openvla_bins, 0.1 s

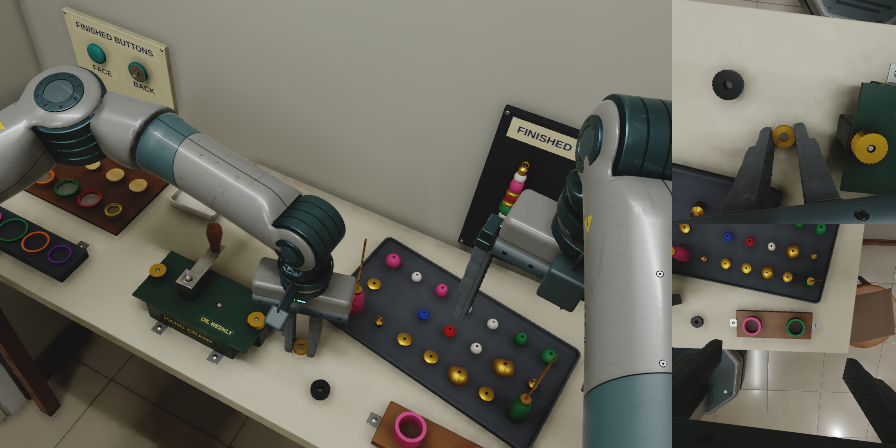R 191 118 616, -7 65 76, 83 46 -31, 128. L -52 178 911, -7 65 76, -97 -21 9, 22. Camera 822, 7 -65 -76

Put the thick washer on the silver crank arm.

128 128 128 128 128 128 255 129 123 122 128 128 128 0
